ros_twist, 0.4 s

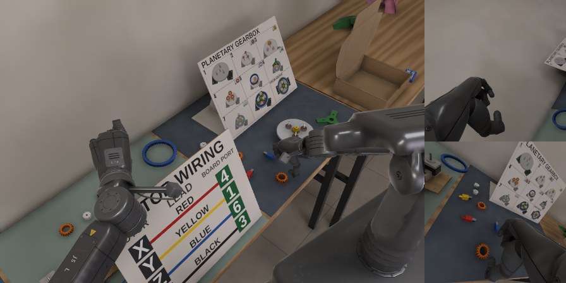R 437 -262 55, 1 1 -100, 99 -12 1, 32, tips 16 14 108, 16 79 109, 6 43 74, -10 40 66, -22 39 59. L 518 204 346, 73 -15 -67, -62 27 -74, 19, tips 16 -23 106, 17 -71 108, 6 -43 74, -10 -40 66, -21 -39 60. Base. Camera -81 345 958, 58 -38 -72, -55 -84 0

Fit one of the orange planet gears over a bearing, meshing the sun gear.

right_twist: {linear: {x: -0.005, y: 0.002, z: -0.021}, angular: {x: 0.00, y: 0.00, z: 0.00}}
right_gripper: {position: 0.032}
right_thumb: {thumb_x: 0.000, thumb_y: 0.000, thumb_z: 0.000}
right_index: {index_x: 0.000, index_y: 0.000, index_z: 0.000}
right_middle: {middle_x: 0.000, middle_y: 0.000, middle_z: 0.000}
right_ring: {ring_x: 0.000, ring_y: 0.000, ring_z: 0.000}
right_little: {little_x: 0.000, little_y: 0.000, little_z: 0.000}
left_twist: {linear: {x: 0.000, y: 0.000, z: 0.000}, angular: {x: 0.00, y: 0.00, z: 0.00}}
left_gripper: {position: 0.019}
left_thumb: {thumb_x: 0.000, thumb_y: 0.000, thumb_z: 0.000}
left_index: {index_x: 0.000, index_y: 0.000, index_z: 0.000}
left_middle: {middle_x: 0.000, middle_y: 0.000, middle_z: 0.000}
left_ring: {ring_x: 0.000, ring_y: 0.000, ring_z: 0.000}
left_little: {little_x: 0.000, little_y: 0.000, little_z: 0.000}
cmd_vel: {linear: {x: 0.000, y: 0.000}, angular: {z: 0.000}}
